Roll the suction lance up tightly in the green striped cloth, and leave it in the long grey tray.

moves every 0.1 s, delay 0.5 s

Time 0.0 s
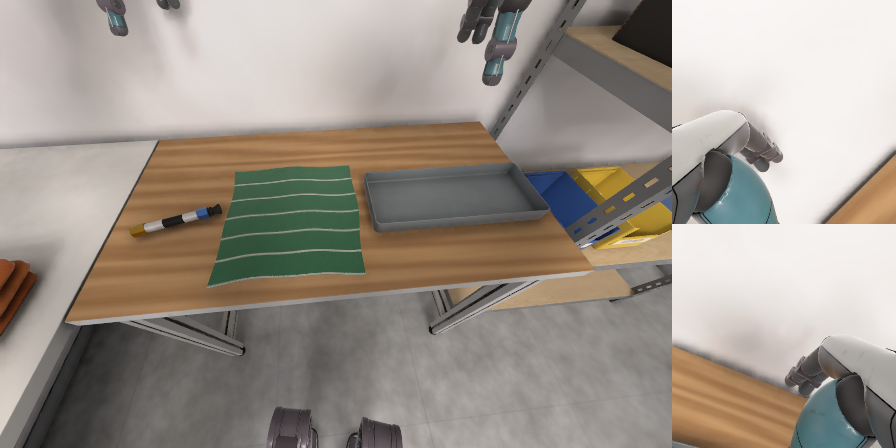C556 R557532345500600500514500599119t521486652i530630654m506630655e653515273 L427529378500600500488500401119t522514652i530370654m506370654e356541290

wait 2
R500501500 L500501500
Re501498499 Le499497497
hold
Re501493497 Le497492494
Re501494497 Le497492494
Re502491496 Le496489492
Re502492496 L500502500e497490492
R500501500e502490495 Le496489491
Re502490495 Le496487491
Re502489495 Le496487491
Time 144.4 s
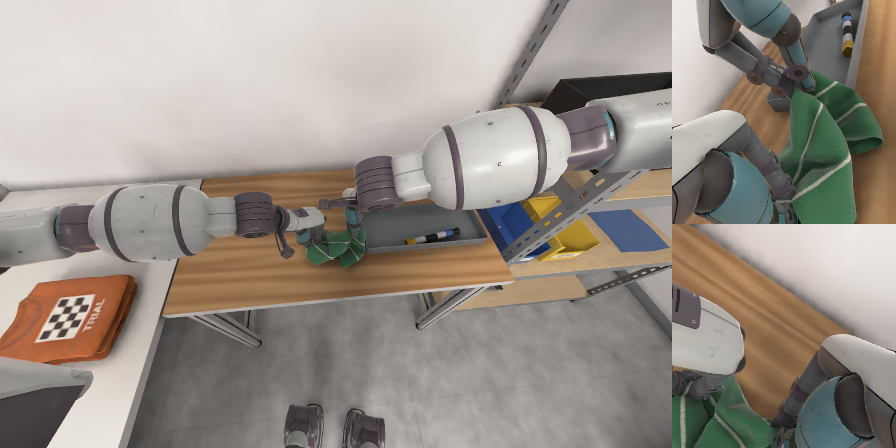C556 R519637340502598480493520598000t519548653i528563655m505560655e627535308 L488653340500600500431500428000t520453654i530435655m506442653e361576291

L495486502
L497493501
hold
hold
hold
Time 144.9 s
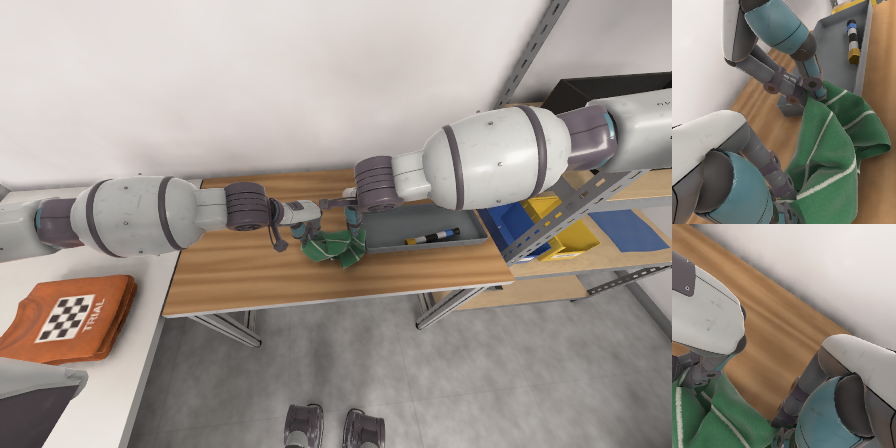C556 R519637340502598480493520598000t519548653i528563655m505560655e627535307 L486646341501600500431501428000t520452654i530435655m506443653e358572290

R500499500t505522491i501484493m502495496
Rt504504497i502502499m501510499
R500498500t502484500i502520501m500524500
R500498500t502476501i501525501m500528502
R500498500t501475502i500521500m501520501
R500499500t500487500i500514499m501511499
R500498500t500496500m500504499
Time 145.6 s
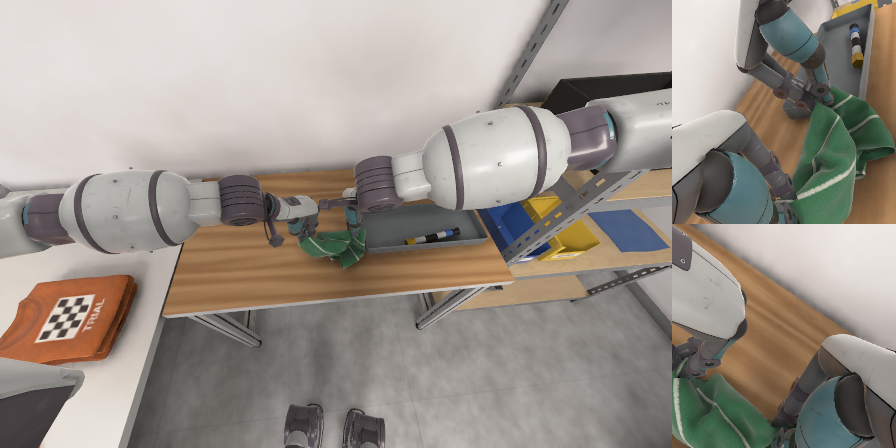C556 R519637340502598480493520598000t519548653i528563655m505561655e627535307 L485643341500600500431500428000t519452654i530435655m506443653e357570289

R500498500
R500498500
R500498500 L500499500
R502492500e503493498 L498492502
R505485500e507488495 L495483503
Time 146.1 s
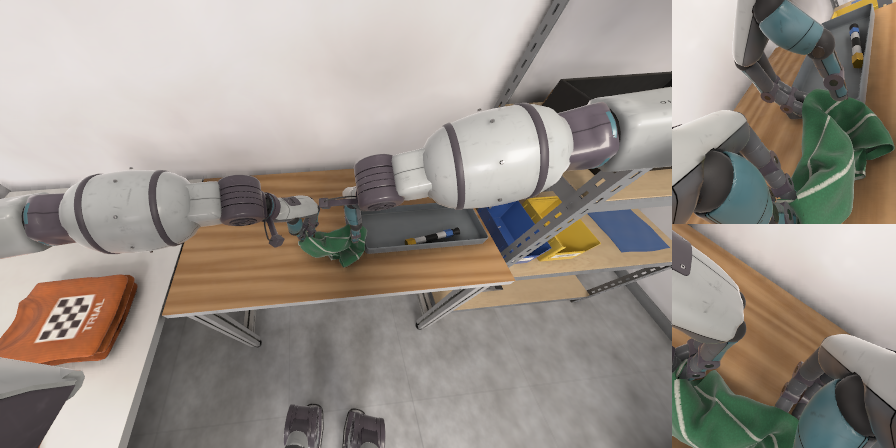C556 R519636340502598480493520598045t521524653i530588655m506590655e627534307 L485643341500600500431500428000t519452654i530435655m506443653e357570289

R508475501500498501500e512481490 L491472505
R510471501500495501500e515479487 L489465506500501500500
R512474503501487501500e521481482 L489461507500502500500
R511484503502480502500e523488480 L489461507500503501500
R510492505502476503500e520492481 L490460509500504501500
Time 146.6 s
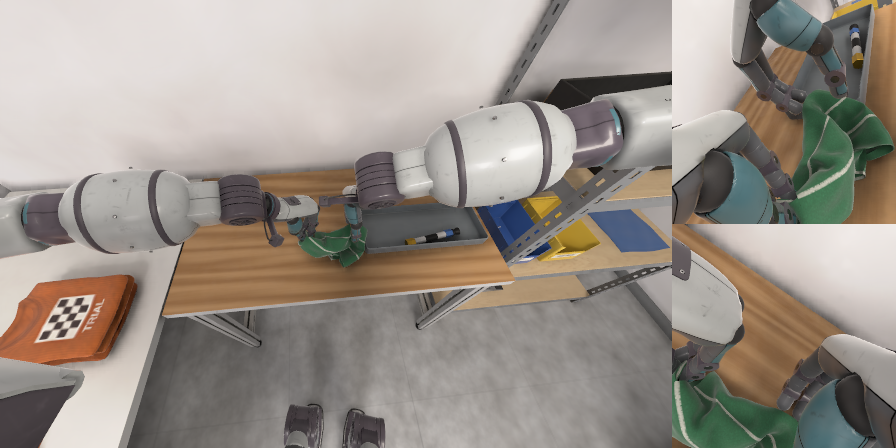C556 R519634340502598480493520598048t521523653i530592654m506592654e628533307 L484642341500600500431500428000t519452654i530435655m506443653e357569289

R509497505502475503500e520494482 L491459510500506500500
R509498505503475503500e517495483 L491458510499509500500
R508498505503475503500e514494485 L491456510499512500500
R508498505502475503500e512492487 L492455511499513500500
R508500504502475504500e508492490 L493456510499514500500
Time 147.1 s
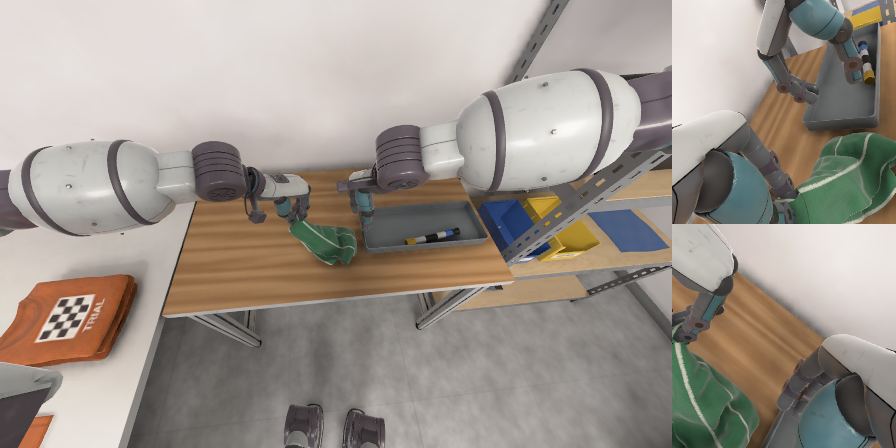C556 R524623341503598482477518595048t521523653i530592654m506592654e636524300 L479625344500600501429501430000t519452654i530435655m506443653e353560287

R509500505502475504500e507493491 L493456511500515501500
R509498505502475503500 L493455511500515501500
R509497506502475503500 L494455512499515500500
R508499505502475503500 L494457511499515500500
R509499506502475503500 L493456512499515500500
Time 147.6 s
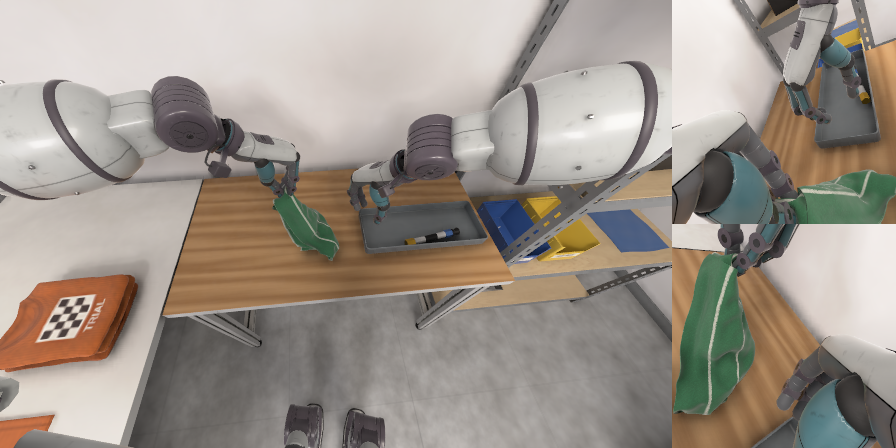C556 R529622344506599488437513577048t521523653i530592654m506592654e643521293 L475604349500600501418501442000t520452654i530435655m506443653e350550285

R509499505502475503500 L493455511499515501500
R509499505502475503500 L494456511499515501500e510488517
R509499504502476503500 L494458510500514501500e511487517
R508500504502479502500 L495467508500511501500e511489515
R506499504501483501500 L496477506499508501500
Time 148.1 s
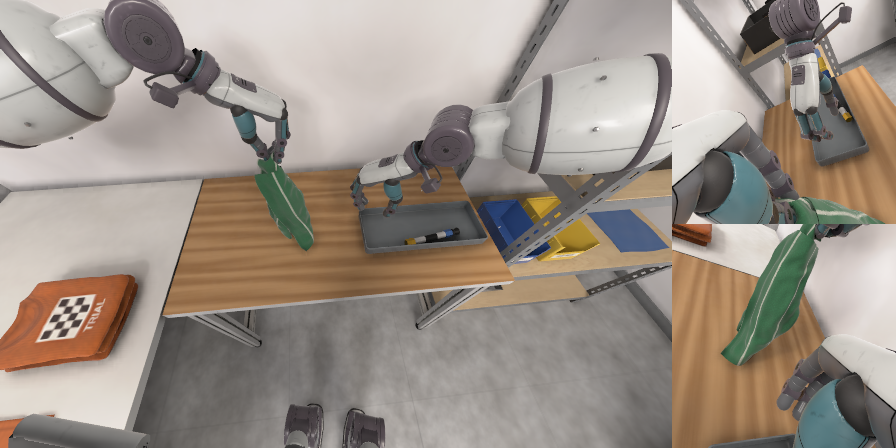C556 R533621346504600494410506542048t521523653i530592654m506592654e646520289 L472581354500600501406501466000t520452654i530435655m506443653e352544289

R502500502500490501500 L498488504
hold
R500500500 L500500500500500500500
hold
hold
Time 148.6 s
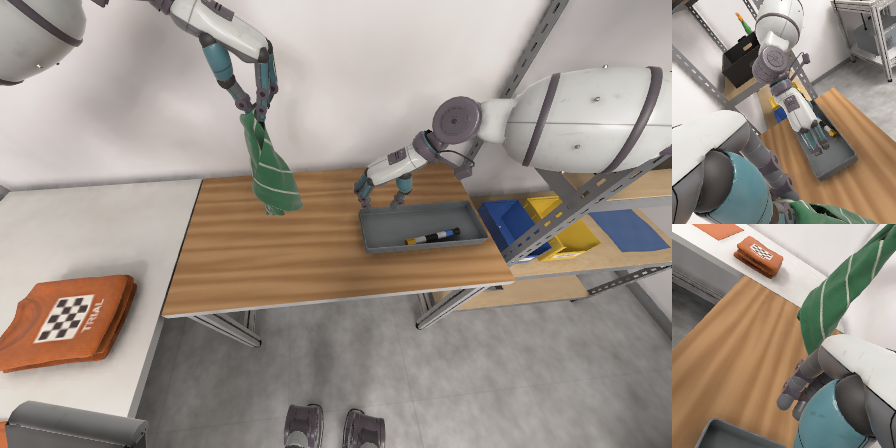C556 R537619348500600500400500502048t521523653i530592654m506592654e649532287 L468560358500600501401500489000t520452654i530435655m506443653e356539295

hold
hold
hold
hold
hold
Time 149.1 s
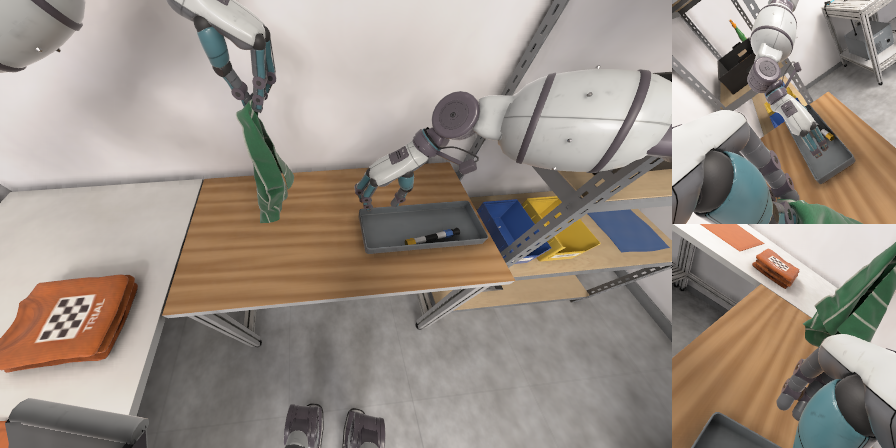C556 R537620349499600500400499493048t521523653i530592654m506592654e648534288 L468557360500600500400500493000t520452654i530435655m506443653e357538297

hold
hold
hold
hold
hold
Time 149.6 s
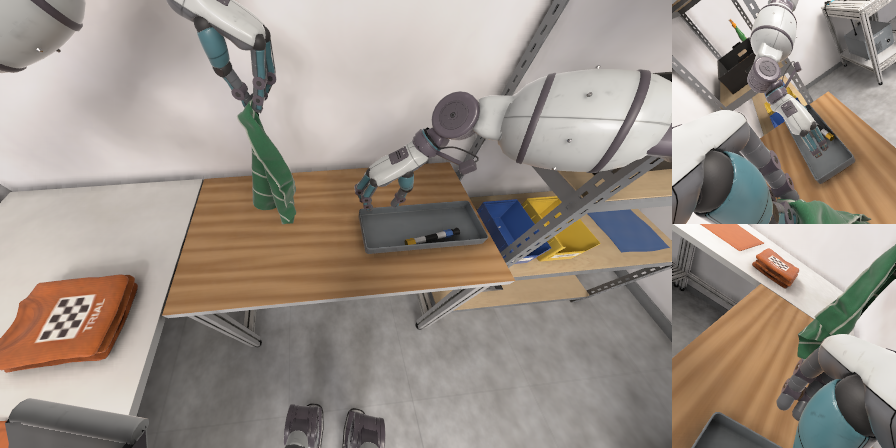C556 R537620349499600499400499493048t521523653i530592654m506592654e648534288 L468557360500600500400500493000t520452654i530435655m506443653e357538297

hold
hold
hold
hold
hold
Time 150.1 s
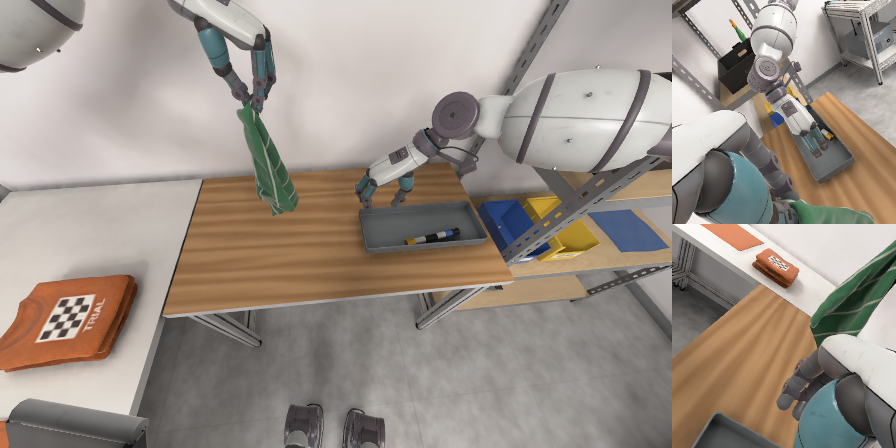C556 R537620349499600499400499493048t521523653i530592654m506592654e648534288 L468557360500600500400500493000t520452654i530435655m506443653e357538297

hold
hold
hold
hold
hold
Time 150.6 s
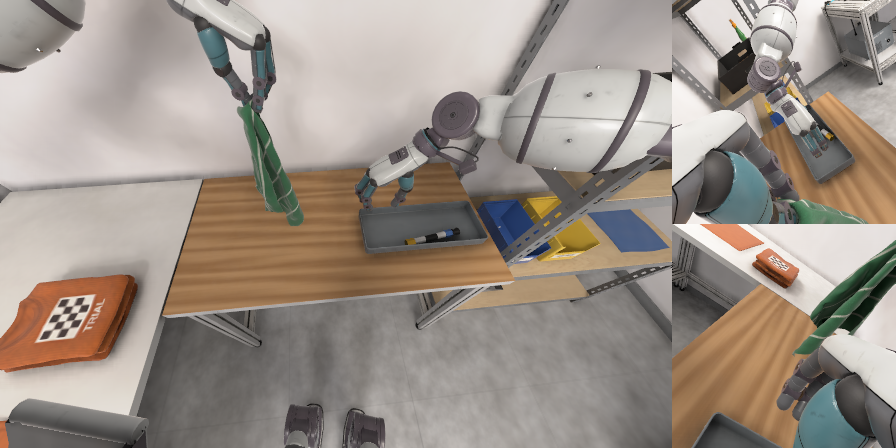C556 R537620349499600499400499493048t521523653i530592654m506592654e648534288 L468557360500600500400500493000t520452654i530435655m506443653e357538297

hold
hold
hold
hold
hold
